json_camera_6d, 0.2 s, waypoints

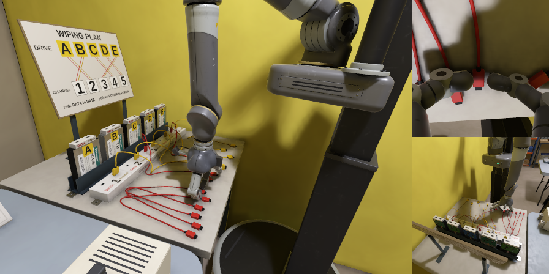R -18 185 705, -6 89 44, 35 -40 85, 16, tips 0 -21 158, 30 126 156, 0 18 160, -30 124 158. Base. Camera 454, 8 -92 -39
{"arm": {"position": [-0.018, 0.185, 0.705], "rotation": [-0.936, -0.202, 0.290, 0.349, -0.399, 0.848], "gripper": 0.016, "thumb": [0.000, -0.021, 0.158], "index": [0.030, 0.126, 0.156], "middle": [0.000, 0.018, 0.160], "ring": [-0.030, 0.124, 0.158]}, "base": [0.000, 0.000, 0.000]}

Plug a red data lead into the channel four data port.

{"arm": {"position": [-0.024, 0.184, 0.707], "rotation": [-0.935, -0.201, 0.291, 0.349, -0.398, 0.848], "gripper": 0.016, "thumb": [0.000, -0.021, 0.158], "index": [0.030, 0.125, 0.157], "middle": [0.000, 0.018, 0.160], "ring": [-0.030, 0.124, 0.157]}, "base": [0.000, 0.000, 0.000]}
